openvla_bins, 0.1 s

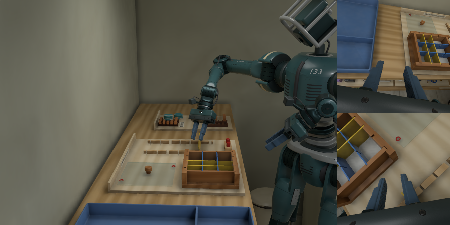R 124 106 1823, -27 93 -25, -81 -7 58, 28. L 322 100 1341, -73 58 37, 26 -27 93, 40. Base. Camera 702, -2 -96 -27

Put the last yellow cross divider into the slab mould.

129 127 138 127 116 124 66 128 128 128 128 128 128 94 128 128 128
